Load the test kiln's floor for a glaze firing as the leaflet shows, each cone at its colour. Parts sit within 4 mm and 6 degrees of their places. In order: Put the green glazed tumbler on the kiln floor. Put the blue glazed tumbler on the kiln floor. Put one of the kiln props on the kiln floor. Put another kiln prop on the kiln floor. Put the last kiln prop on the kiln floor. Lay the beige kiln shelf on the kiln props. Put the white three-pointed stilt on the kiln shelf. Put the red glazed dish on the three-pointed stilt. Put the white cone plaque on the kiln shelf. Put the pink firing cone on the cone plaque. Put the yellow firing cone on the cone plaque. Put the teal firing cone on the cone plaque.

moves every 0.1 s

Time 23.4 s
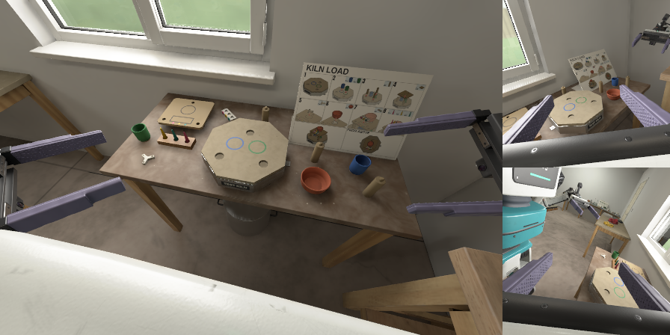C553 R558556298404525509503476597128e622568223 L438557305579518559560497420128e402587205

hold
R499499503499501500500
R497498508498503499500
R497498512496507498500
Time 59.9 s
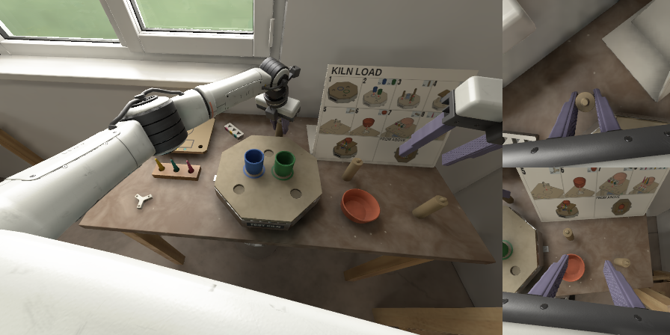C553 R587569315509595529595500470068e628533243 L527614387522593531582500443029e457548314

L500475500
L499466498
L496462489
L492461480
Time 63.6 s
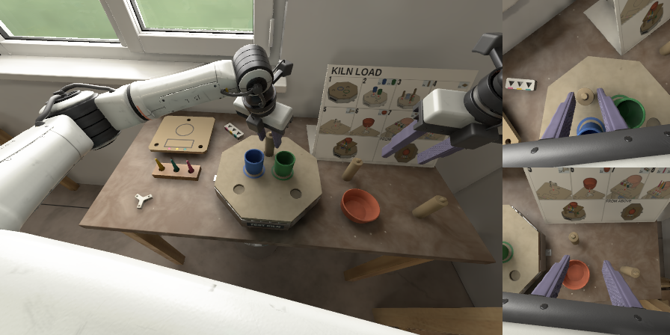C553 R583578322507595530597500476056e626536247 L513596353521593531582501443042e427547316

R484537528502490500500 L495480494
R486539528503490499500 L491479494
R489537525502491499500 L484479493499498500500
R492531519502493500500 L473480494499495500500
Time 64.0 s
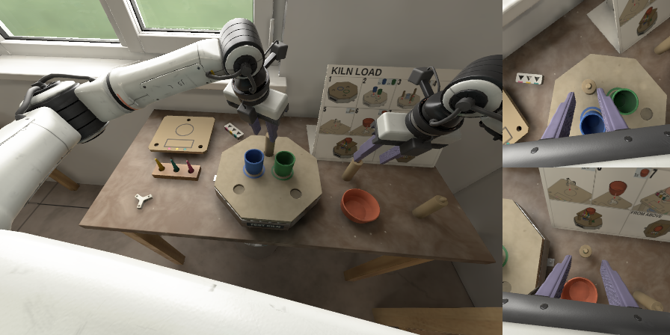C553 R578593332504594532599500488056e621544253 L509587350521593531583500444042e423543316

R496523512 L460481495499491500500
R499513506501499500500 L452483495498488500500
R500505502 L448485496498486501500
R500501500 L447487497498485501500
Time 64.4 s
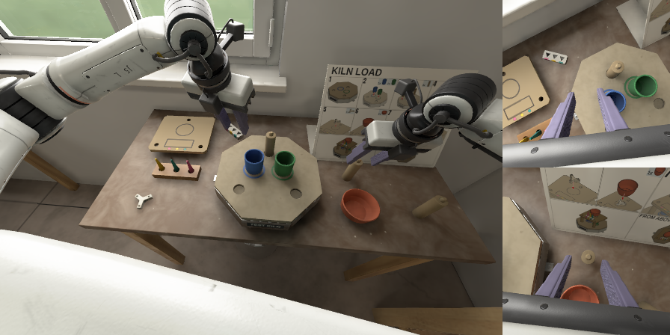C553 R577600336503594534600500492056e620547254 L489579348515593533591500459042e408540313

L447488498498485501500
R500500500 L447489498497485501500
L447490498498486501500
L447490498498486501500
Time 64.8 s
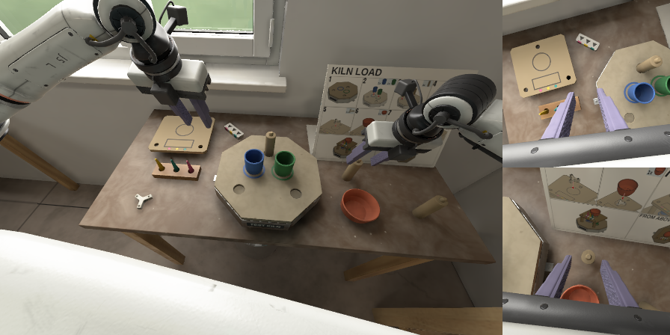C553 R577600336503594534600500492056e620547254 L465574347508594533598499480042e393537304

L447491498498485501500
L449492498498486501500
L452493498498489501500
L461494499499493501500
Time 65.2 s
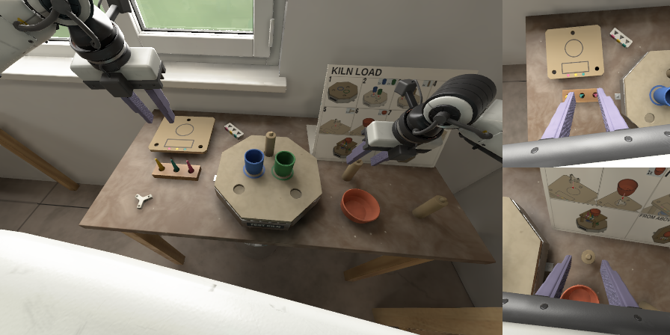C553 R577600336503594534600500492056e620547254 L440570347500595531600500502042e380535293

L472496500500496501500
L484497500
L494499500
hold
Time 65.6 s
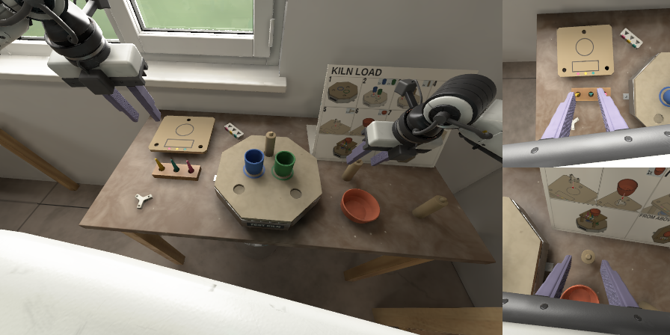C553 R577600336503594534600500492056e620547254 L434569347499595531600500504042e376534288

hold
R501505503
R501511506
R501519508e497504503
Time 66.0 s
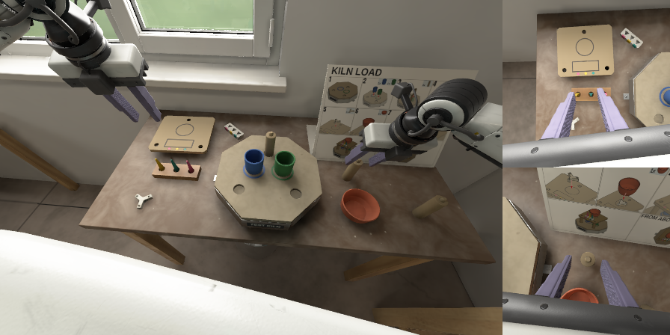C553 R577602337503594534600500492056e620548254 L434569347499595531600500504042e376534289

R501525509
R500525509
R500522508
R501517506
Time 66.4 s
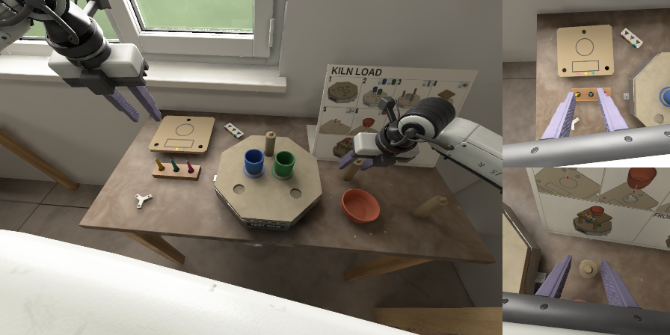C553 R577613341503594534600500492056e618551256 L434569347499595531600500504042e376534289

R500511503
R500505502
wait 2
R500500500500500500460
R500500500500500500460
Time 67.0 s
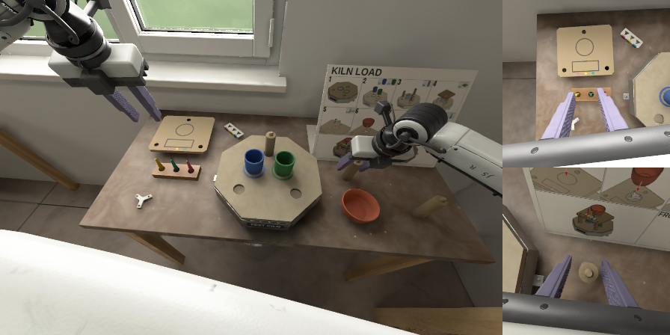C553 R578616342503594534600500492056e617552256 L434569347499595531600500504042e376534289

R500500500500500500460
hold
R500500500500500500460
R500500500500500500471
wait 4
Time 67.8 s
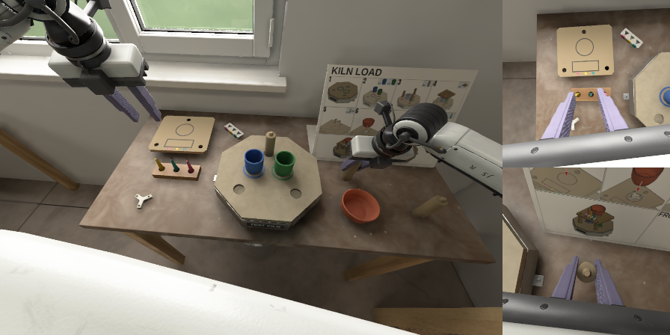C553 R578616342503594534600500492029e617552256 L434569347499595531600500504042e376534289

R500493498
R498486496
R492478491500498500500
R484473485500496500500
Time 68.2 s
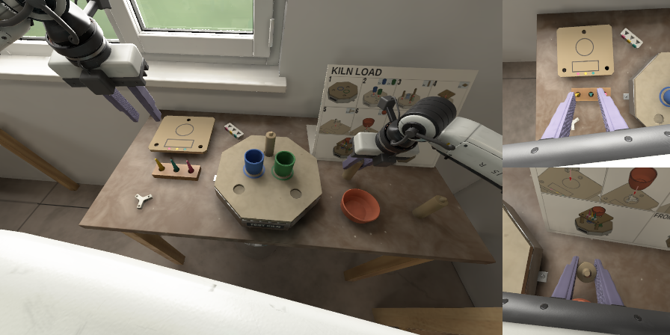C553 R577612341503594534600500492029e618550256 L434569347499595531600500504042e376534289

R472471480500492500500
R462473479500487500500
R456477480499485500500
R452481482499485500500
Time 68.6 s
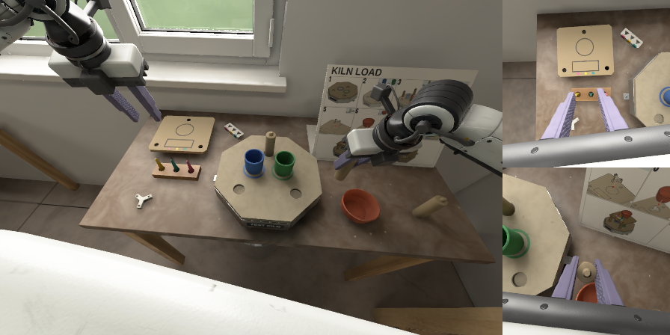C553 R563600332498594535600500507029e617547258 L434569347499595531600500504042e376534289

R450484483500485500500
R449487484500485501500
R449489485499485501500e482495522
R448491486499484500500
